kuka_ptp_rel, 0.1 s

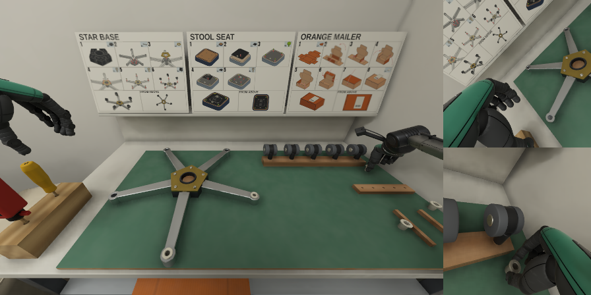R joints 98 55 -94 44 68 -51 44, 665 -612 36, 4 -4 -100, 71 -71 5, 7, tips 15 30 125, 16 60 127, 7 43 74, -10 40 66, -21 39 59. L joints 135 88 -88 112 96 -86 15, 461 364 283, -1 0 -100, -98 20 1, 62, tips 15 -8 124, 21 -85 126, 4 -85 125, -12 -86 122, -27 -88 109. Torso joints 171. Base. Head 0 20. Camera 192 0 433, 84 0 -54, 0 -100 0

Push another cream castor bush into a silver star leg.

R: GRIP(0.0)
R: SET_thumb({thumb_x 0.0, thumb_y 4.1, thumb_z -1.9})
R: SET_index({index_x 1.0, index_y -4.4, index_z -1.8})
R: SET_middle({middle_x 0.0, middle_y 0.0, middle_z -1.0})
R: SET_ring({ring_x 0.0, ring_y -1.0, ring_z -1.0})
R: SET_little({little_x 1.0, little_y -1.0, little_z -2.0})
L: GRIP(61.6)
